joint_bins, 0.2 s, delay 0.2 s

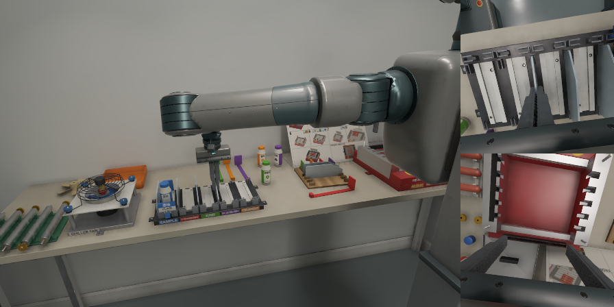R joints 96 49 -103 102 -88 81 -128, 602 -301 169, 0 0 -100, 0 100 0, 128. L joints 86 84 -106 105 -96 71 -157, 451 567 67, 0 0 -100, 1 100 0, 3. Torso joints 791. Base. Camera -518 655 601, 91 -15 -38, -18 -98 -6

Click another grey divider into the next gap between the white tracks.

128 129 128 130 128 128 129 255 128 129 129 130 127 129 129 31 128 128 128 128
